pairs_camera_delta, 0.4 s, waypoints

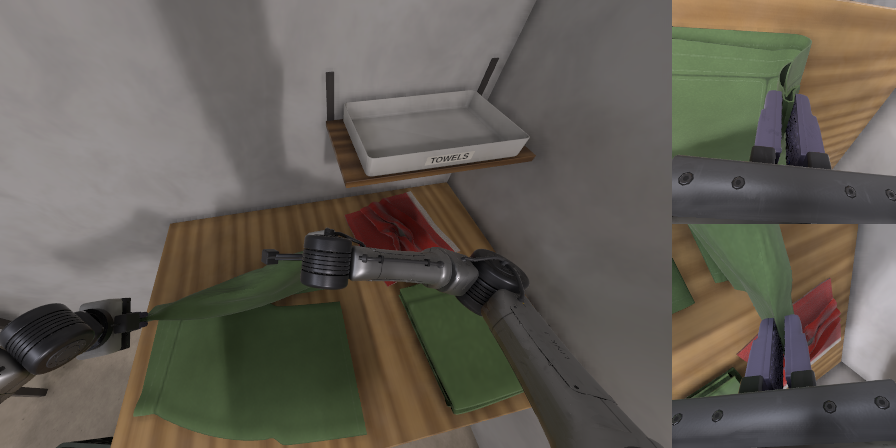R -26 65 535, -7 6 100, -18 -98 5, 7. L -437 211 526, -7 25 97, -18 -96 24, 9. Base. Camera 665, 0 -61 -80

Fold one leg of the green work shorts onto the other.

R: position x=+3 y=-17 z=-42 rotation rx=+3.0 ry=-2.5 rz=+1.6 grip=+1 | L: position x=-1 y=-9 z=-8 rotation rx=+1.3 ry=-0.4 rz=+0.3 grip=-4 | base forward=+0 left=+0 turn_left=+0.0
